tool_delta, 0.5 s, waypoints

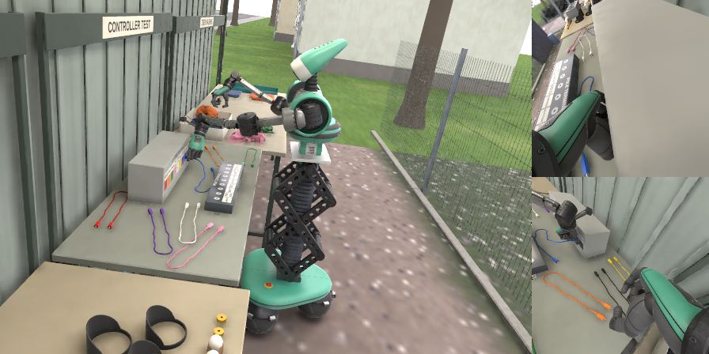R -196 576 2493, 14 96 -26, -88 0 -48, 14, tips 18 26 107, 17 67 107, 6 43 74, -10 40 66, -22 40 59. L -301 764 2068, -25 96 11, -7 -13 99, 12, tips 16 -28 107, 17 -66 108, 6 -44 71, -10 -41 62, -22 -39 57. Base. Camera 1646, 5 36 93, 99 -13 0

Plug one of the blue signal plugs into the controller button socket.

R500500500500500500501t500500500i499500500m500500501r500500500l501500500 L489506440496499517494t501496500i500501500m500500503r500501504l500500503 B500499500
